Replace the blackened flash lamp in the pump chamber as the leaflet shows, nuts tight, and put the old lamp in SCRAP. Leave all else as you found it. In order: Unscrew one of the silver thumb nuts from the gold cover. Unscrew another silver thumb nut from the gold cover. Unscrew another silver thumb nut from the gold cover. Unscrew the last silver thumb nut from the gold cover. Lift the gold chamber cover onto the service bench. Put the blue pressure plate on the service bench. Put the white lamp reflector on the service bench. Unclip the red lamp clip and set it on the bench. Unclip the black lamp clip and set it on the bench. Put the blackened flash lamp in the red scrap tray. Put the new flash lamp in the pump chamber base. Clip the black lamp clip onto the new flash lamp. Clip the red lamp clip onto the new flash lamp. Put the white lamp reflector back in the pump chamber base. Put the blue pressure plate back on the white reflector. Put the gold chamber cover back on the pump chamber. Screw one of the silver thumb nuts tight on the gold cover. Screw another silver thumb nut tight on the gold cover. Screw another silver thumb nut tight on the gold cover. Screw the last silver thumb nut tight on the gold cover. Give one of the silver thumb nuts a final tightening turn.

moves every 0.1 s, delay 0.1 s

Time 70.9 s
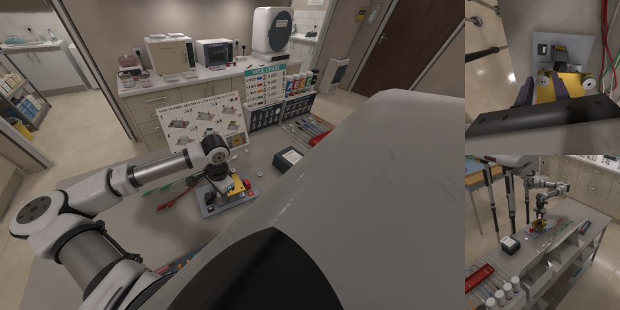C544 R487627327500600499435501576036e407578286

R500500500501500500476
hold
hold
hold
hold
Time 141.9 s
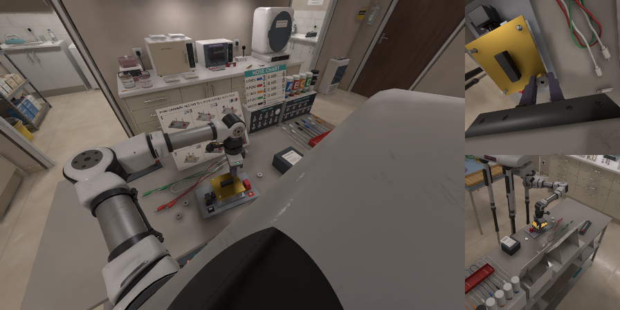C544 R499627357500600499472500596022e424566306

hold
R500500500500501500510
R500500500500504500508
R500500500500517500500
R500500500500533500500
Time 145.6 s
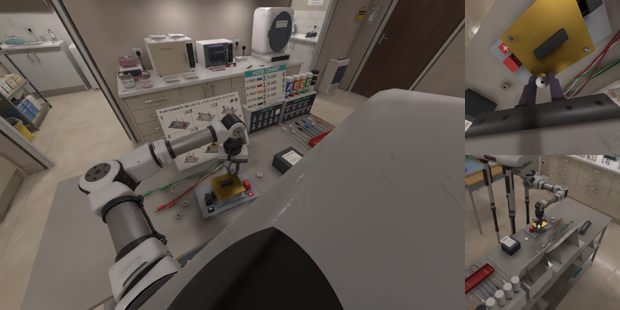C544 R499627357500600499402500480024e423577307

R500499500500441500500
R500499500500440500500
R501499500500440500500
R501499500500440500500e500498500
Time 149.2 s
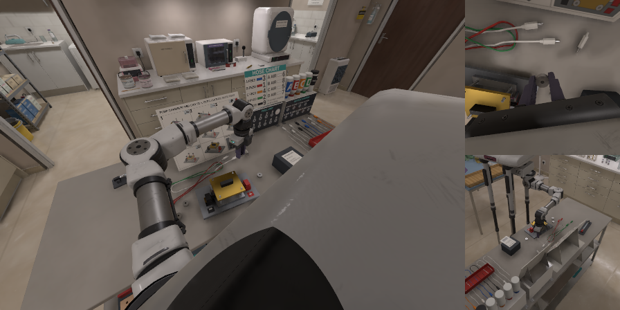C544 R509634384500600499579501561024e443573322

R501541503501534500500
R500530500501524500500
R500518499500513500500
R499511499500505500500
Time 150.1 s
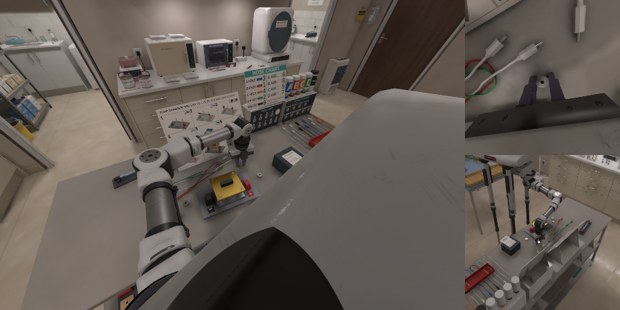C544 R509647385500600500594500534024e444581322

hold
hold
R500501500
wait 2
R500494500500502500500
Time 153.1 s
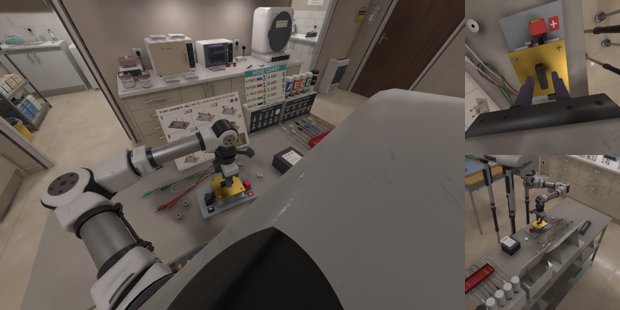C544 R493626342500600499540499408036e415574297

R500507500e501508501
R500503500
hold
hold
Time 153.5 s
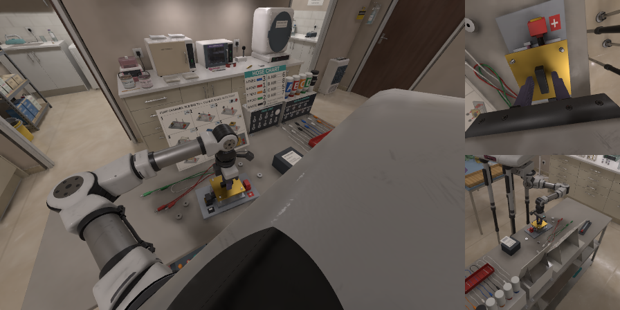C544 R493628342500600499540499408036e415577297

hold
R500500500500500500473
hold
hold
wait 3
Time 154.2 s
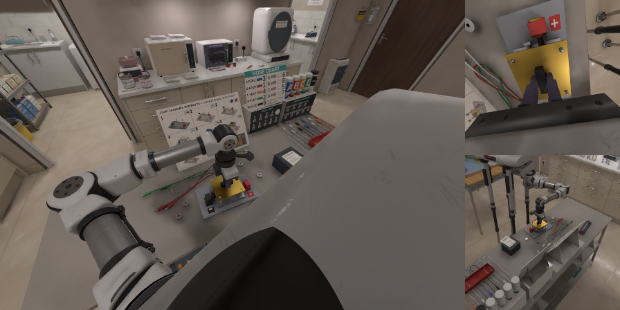C544 R493628342500600499540499408015e415577297

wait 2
R500496500
R500491500
R500485500
R499482500
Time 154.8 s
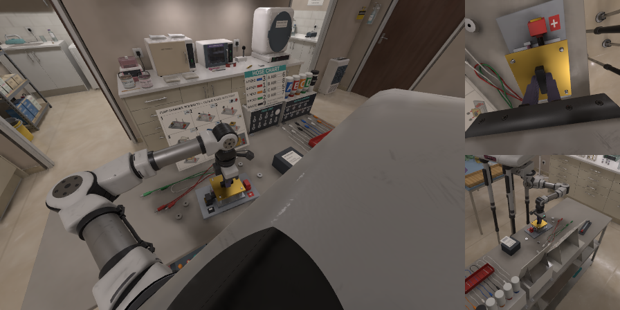C544 R493626342500600499540499408015e415575297

R493480496
R482479489
R472483482
R464491477
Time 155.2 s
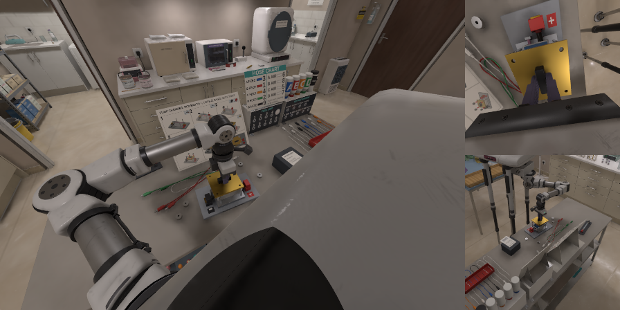C544 R488618339500600499540499408015e410572290

R459497474e474495450
R456499472e476489443
R455499471
R456500472
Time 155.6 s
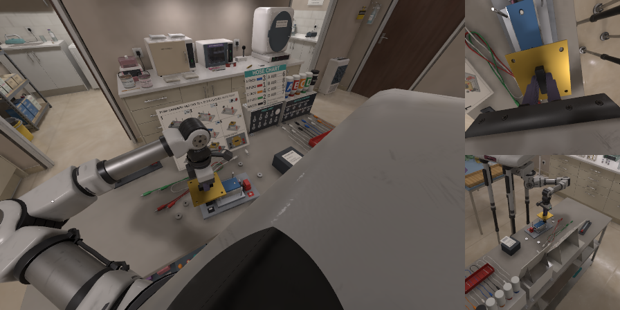C544 R470616327500600500540499408015e400569266

R456501472
R456502472
R456503471e498494438
R456504472e502492438
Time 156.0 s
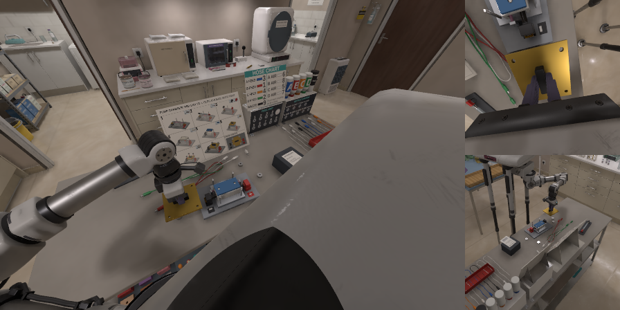C544 R448617313501600499540499408015e397571240

R455505472e506503444
R456507472e509510448
R457510472500499501500
R457513473
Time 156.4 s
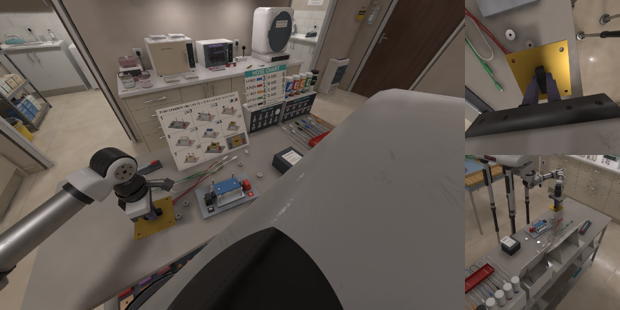C544 R429620301500600499540499409015e400574216

R459517474
R461522475
R466528478
R473533483
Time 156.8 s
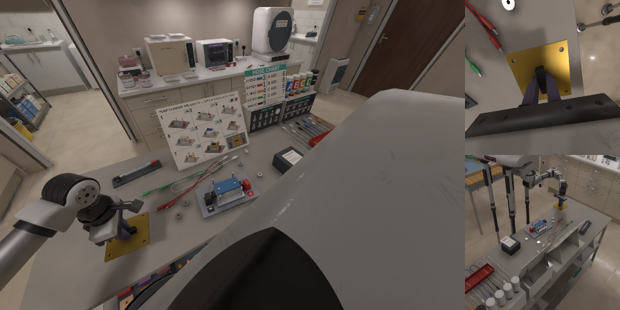C544 R414628291500600500541499409015e407580201

R482531489
R492521495
R498513498
R499510500
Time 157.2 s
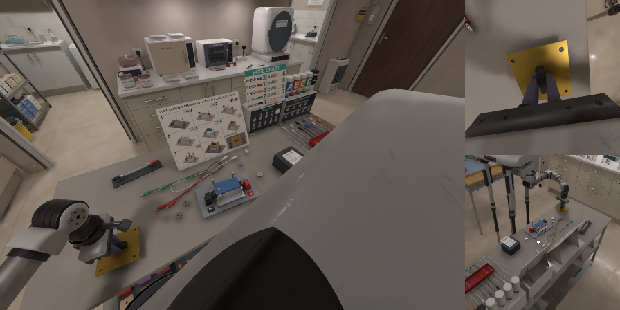C544 R407640287500600499541499409015e409585197

R500509500
R500508500
R500506500
Re501506500
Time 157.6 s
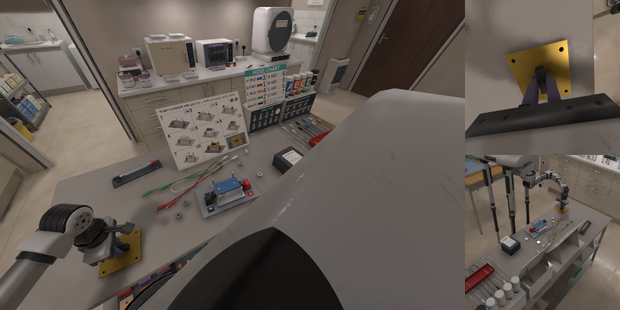C544 R407644287500600499541499409015e409587197

hold
hold
hold
R500499500
hold
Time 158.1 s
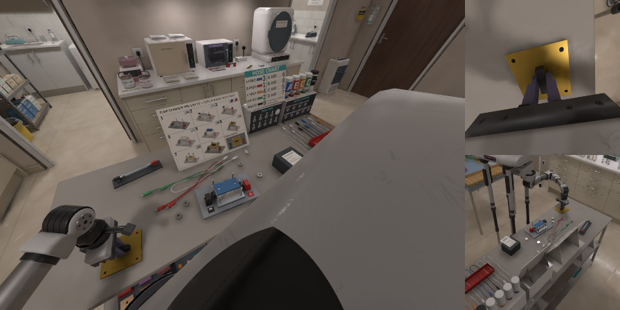C544 R407645287500600499541499409015e409589197

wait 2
R500500500500500500540
R500500500500500500540
R500500500500500500540
R500500500500500500540
R500500500500500500540
R500500500500500500540
R500500500500500500540
R500500500500500500530
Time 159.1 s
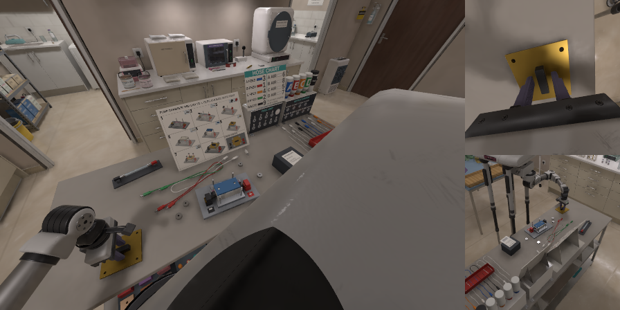C544 R407645287500600499541499409055e409589197

hold
hold
hold
hold
R500496500
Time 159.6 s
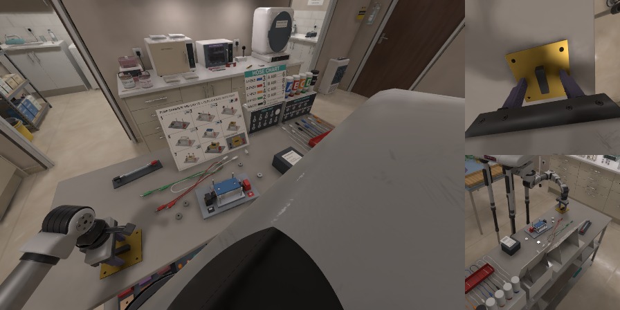C544 R407645287500600499541499409065e409589197

R500485500
R504473502
R512463508
R522460514
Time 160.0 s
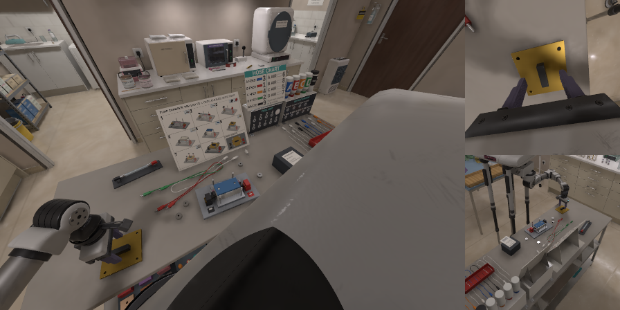C544 R411632290500600499541500409065e408583199

R533466521
R541476526
R545484529
R546489530
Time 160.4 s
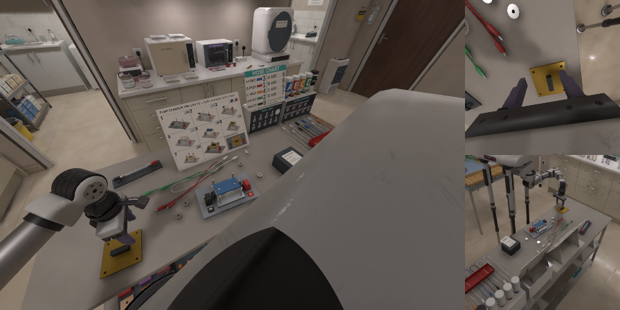C544 R426623299500600499541499409065e401575213

R547493530e486493551
R547495530
R547497530
R547499530
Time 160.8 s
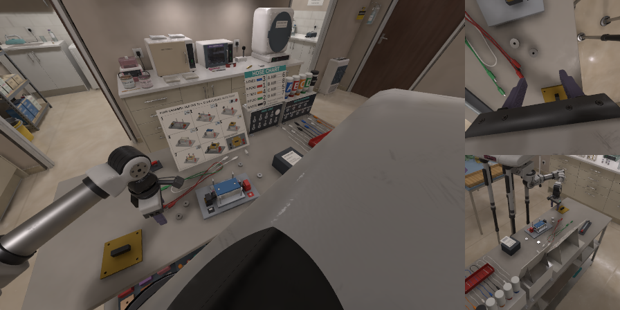C544 R449621314499600499541499409065e396571238

R547500530
R547500530
R547500530
R547500530
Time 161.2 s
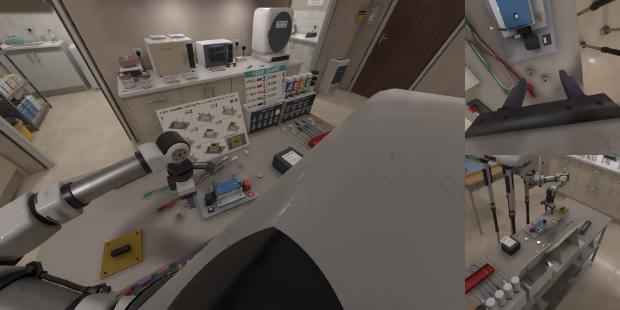C544 R469621327499600499541499409065e400567266

R547500530
R545500529
R541500526
R533502521
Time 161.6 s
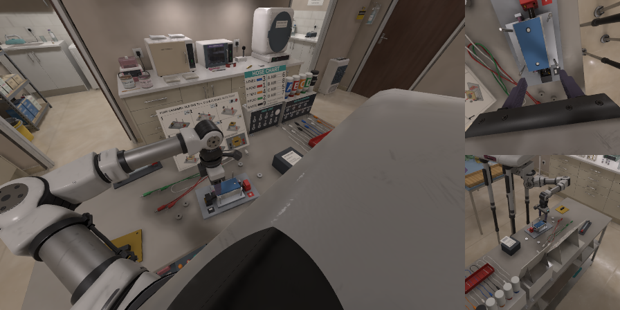C544 R488621339499600499541499409065e410564289

R522507515
R513510509
hold
hold
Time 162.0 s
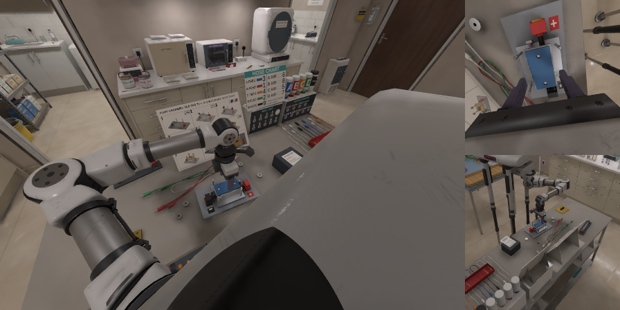C544 R493624342499600499541499409065e415565296

R500500500500500499500
hold
R500503500e498506499
R500510499
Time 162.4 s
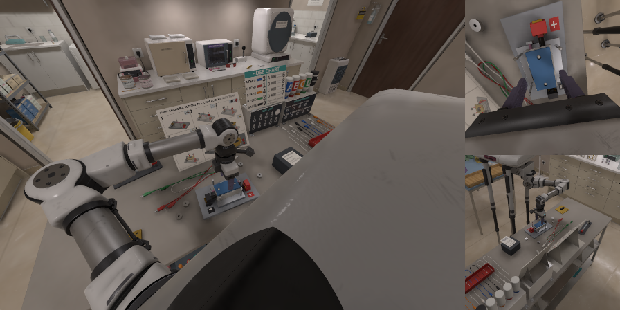C544 R493624342500600499541499409065e415566296

R500515499
R500516500
R500515500
R500512500
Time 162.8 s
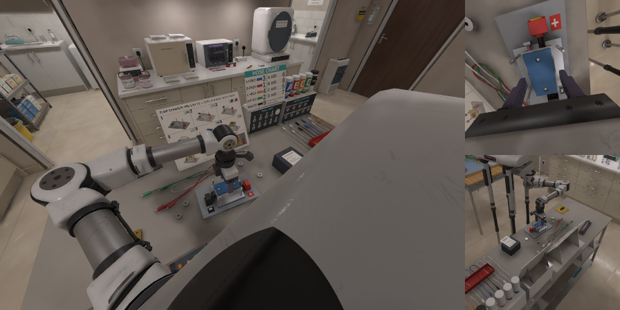C544 R493631342500600499541499409065e415570297

R500508500
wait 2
R500500500
hold
R500500500500501500481
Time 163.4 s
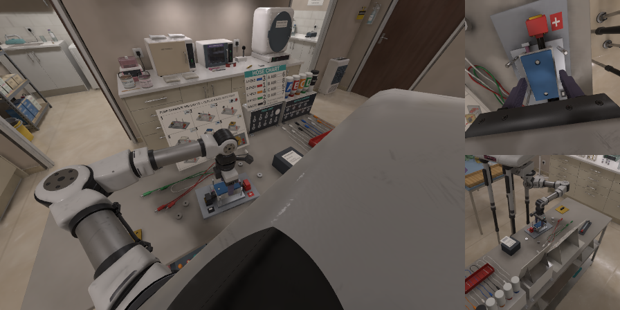C544 R493632342500600499541499409065e415571297

hold
hold
hold
hold
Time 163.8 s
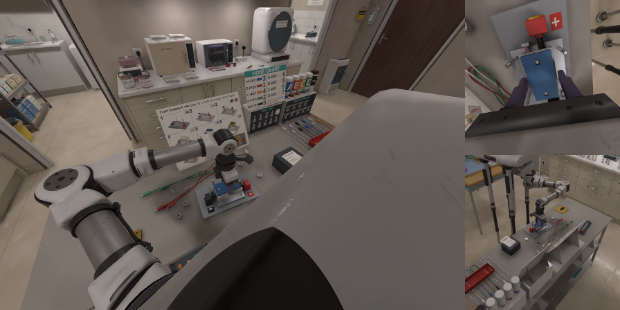C544 R493632342500600499540499408051e415571297

hold
R500497500
R500490500
R503481504
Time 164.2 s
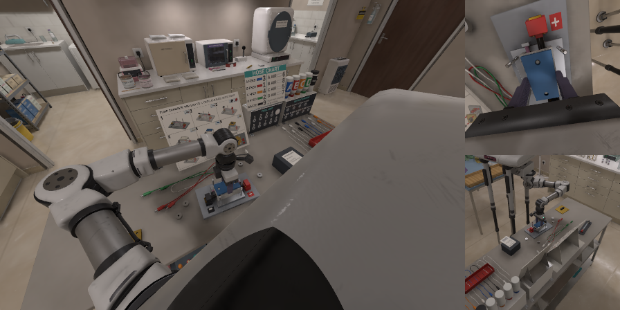C544 R493630342500600499540499408051e415570297

R510472513
R518471524
R526479533
R531490538
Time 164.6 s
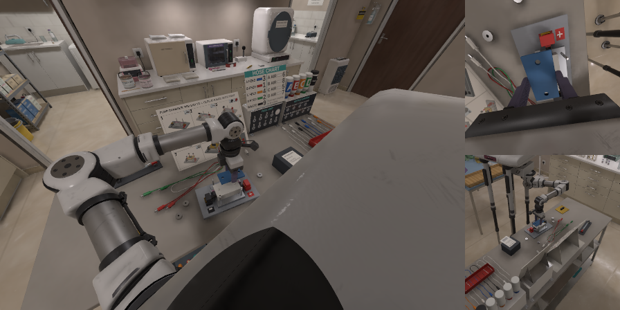C544 R500619351500600499540499408051e423564305

R533497541
R533502541
R533505541
R533509541
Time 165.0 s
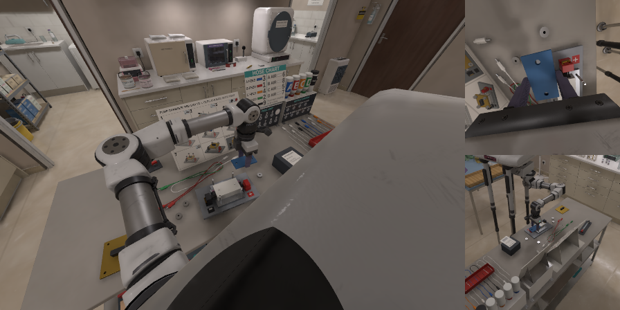C544 R516620371500600498540498408051e440564319

R532513540
R531519539
R529526536
R524533531501500501500
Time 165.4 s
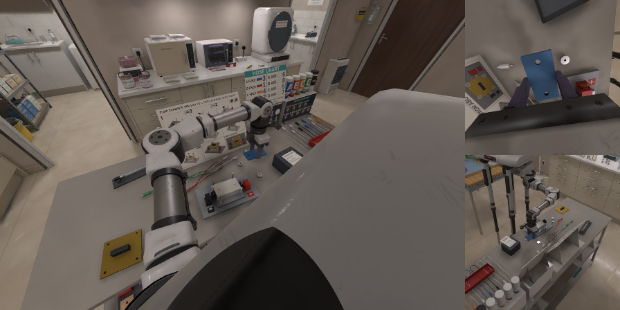C544 R528627386501600498540498408051e459569328

R518539523
R512539515
R505529508
R501518503
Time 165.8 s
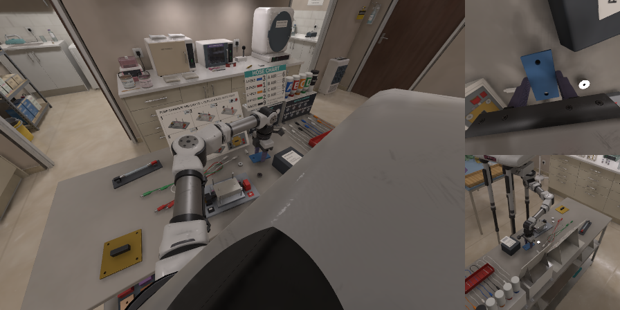C544 R534641393500600499540499408051e469577331

R500512500
R500511500
R500510500
R500508500
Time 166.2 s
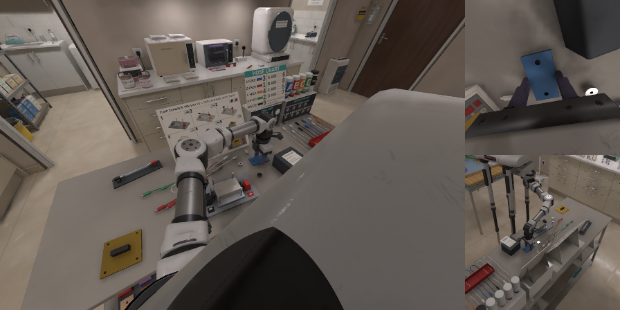C544 R534646393500600499540499408051e469579331

R500504500
hold
hold
R500500500
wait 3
R500500500500500500521
hold
hold
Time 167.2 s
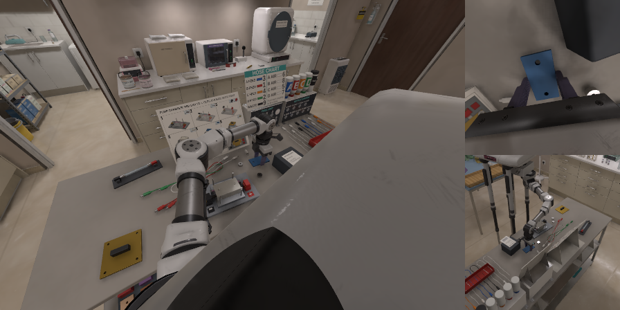C544 R534647393500600499540499408056e469579331

hold
hold
hold
R500497500
R499484499
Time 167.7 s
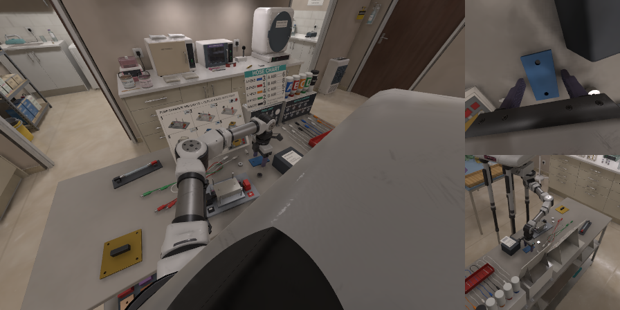C544 R534646393500600499540499408072e469579331

R497470497
R492459491
R486454483
R478459473
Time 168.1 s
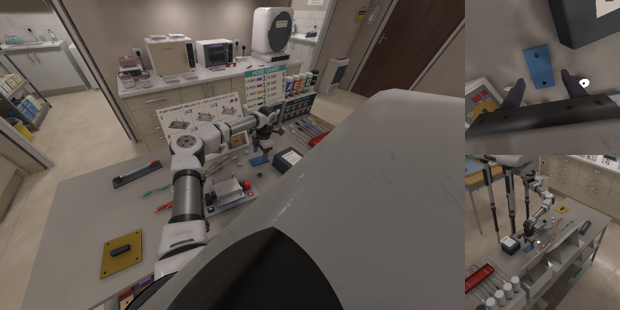C544 R532633390500600500540500408072e463570329

R472469466
R467481461
R465489458
R465494456
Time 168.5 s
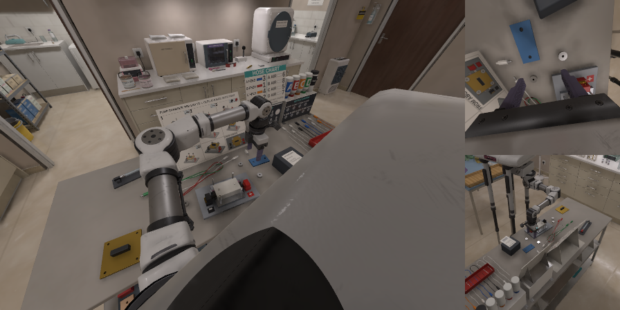C544 R519621375500600500540500408072e443564321

R465497456
R464500456499499499500
R465500457
R468500459499500500500
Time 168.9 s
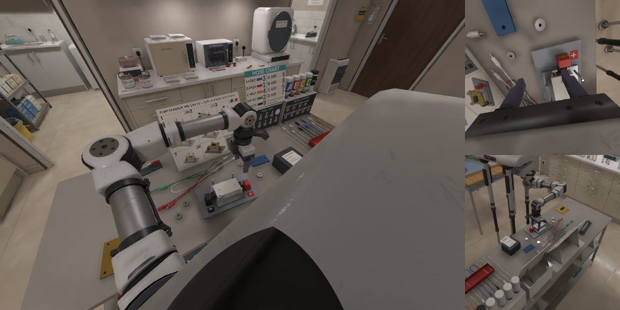C544 R504620356500600500541500409072e424562306

R472502465e472503470
R480507476
R488511485
R495508493
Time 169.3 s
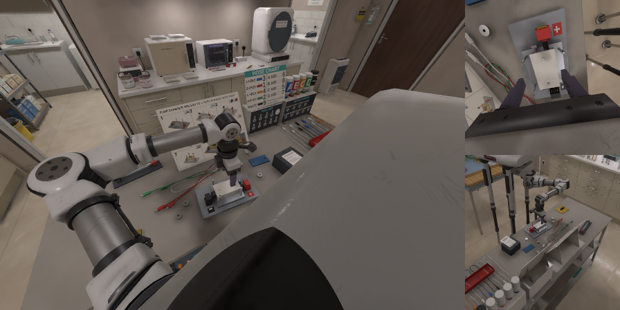C544 R493622343500600499541500409072e415564296

hold
hold
R500511500
R500522500
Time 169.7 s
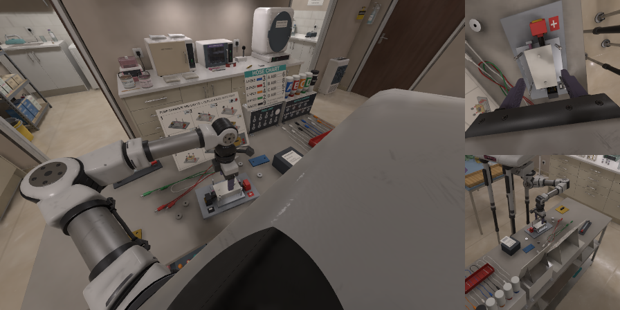C544 R493623342500600499541499409072e415565296

R500527500
R501527500
R501521500
R500514500
